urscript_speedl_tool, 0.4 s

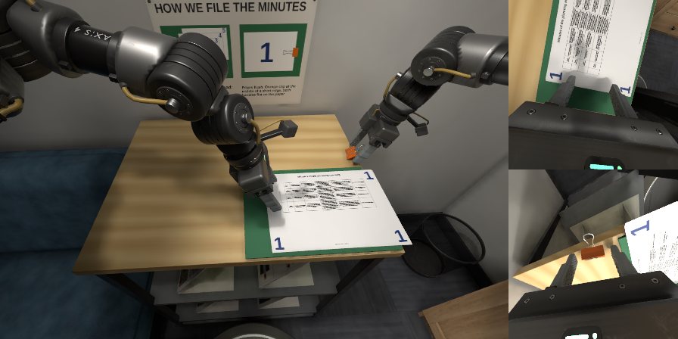R 293 444 471, -29 96 4, -15 0 -99, 62. L 41 394 289, 42 91 3, 6 0 -100, 64. Base. Head 2 48. Camera 466, 0 74 67, 100 0 0

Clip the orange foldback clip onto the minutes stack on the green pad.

speedl(in_tool([0.032, -0.001, -0.016, 0.04, -1.49, -0.16]), a=5) # right
rq_move(110) # right
speedl(in_tool([0.001, 0.000, 0.000, 0.00, 0.00, 0.00]), a=5) # left
rq_move(107) # left
set_base([0.000, 0.000, 0.000])
set_head([0.00, 0.00])
